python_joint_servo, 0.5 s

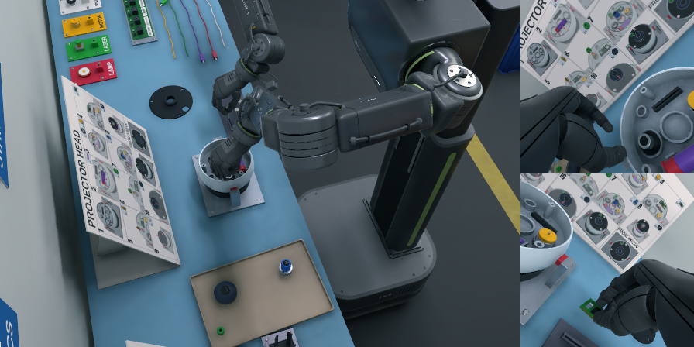R joints 86 47 -122 134 19 -75 107, 420 -144 90, 8 0 -100, 100 0 8, 0, tips 13 34 104, 19 45 105, 4 44 105, -8 34 49, -18 34 44. L joints 105 15 -130 116 52 -74 117, 471 63 117, -1 16 -99, -99 -11 -1, 11, tips 14 -23 104, 13 -56 105, 6 -36 55, -8 -36 49, -18 -34 44. Torso joints 755. Base. Camera 598 774 1202, -15 -53 -83, -96 28 0
right.servo_j([1.504, 0.828, -2.136, 2.332, 0.330, -1.302, 1.871])
right.gripper.move(0.000)
right.move_thumb(0.013, 0.034, 0.104)
right.move_index(0.019, 0.045, 0.105)
right.move_middle(0.004, 0.044, 0.105)
right.move_ring(-0.008, 0.034, 0.049)
right.move_little(-0.018, 0.034, 0.044)
left.servo_j([1.826, 0.264, -2.264, 2.019, 0.902, -1.290, 2.042])
left.gripper.move(0.011)
left.move_thumb(0.014, -0.023, 0.104)
left.move_index(0.013, -0.056, 0.105)
left.move_middle(0.006, -0.036, 0.055)
left.move_ring(-0.008, -0.036, 0.049)
left.move_little(-0.018, -0.034, 0.044)
torso.move(0.755)
base.move(0.000, 0.000, 0.000)

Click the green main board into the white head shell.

right.servo_j([1.716, 0.370, -2.084, 2.032, 0.726, -1.268, 1.942])
right.move_thumb(0.014, 0.048, 0.098)
right.move_index(0.019, 0.039, 0.102)
right.move_middle(0.004, 0.036, 0.101)
right.move_ring(-0.008, 0.034, 0.048)
left.servo_j([1.792, 0.912, -2.267, 2.015, 0.707, -0.737, 1.211])
left.gripper.move(0.012)
left.move_thumb(0.013, -0.022, 0.104)
left.move_index(0.013, -0.057, 0.105)
left.move_middle(0.006, -0.036, 0.061)
left.move_ring(-0.008, -0.034, 0.054)
left.move_little(-0.018, -0.033, 0.049)
